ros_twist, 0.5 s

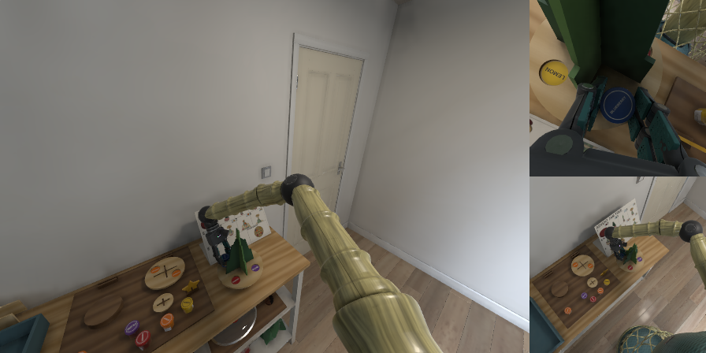R 787 -173 109, -44 -16 -88, -34 94 0, 41. Camera 132 -45 828, 81 -43 -40, -47 -88 0

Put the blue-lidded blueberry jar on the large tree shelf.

twist: {linear: {x: -0.001, y: -0.001, z: -0.005}, angular: {x: 0.00, y: 0.00, z: 0.00}}
gripper: {position: 0.031}
